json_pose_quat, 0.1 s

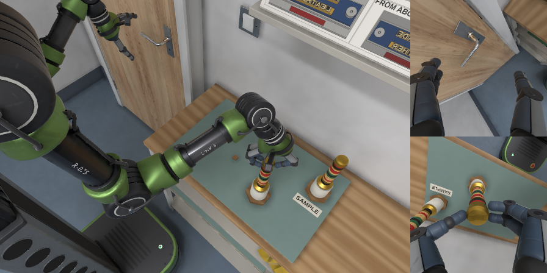R 482 -406 1035, -2 1 -100, -46 89 2, 33, tips 0 -27 127, 12 23 130, -12 22 130. L 530 258 1118, 64 10 -76, -61 -53 -59, 126, tips 0 75 145, 12 -74 147, -12 -74 147. Base. Camera 80 -552 1775, 39 39 -83, 68 -73 -2
{"right": {"position": [0.482, -0.406, 1.035], "rotation": [0.006, 0.236, -0.972, -0.008], "gripper": 0.033, "thumb": [0.000, -0.027, 0.127], "index": [0.012, 0.023, 0.130], "middle": [-0.012, 0.022, 0.130]}, "left": {"position": [0.530, 0.258, 1.118], "rotation": [0.207, -0.829, 0.438, -0.279], "gripper": 0.126, "thumb": [0.000, 0.075, 0.145], "index": [0.012, -0.074, 0.147], "middle": [-0.012, -0.074, 0.147]}, "base": [0.000, 0.000, 0.000]}

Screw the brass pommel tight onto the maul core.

{"right": {"position": [0.483, -0.408, 1.036], "rotation": [-0.002, 0.438, -0.899, 0.000], "gripper": 0.032, "thumb": [0.000, -0.026, 0.128]}}
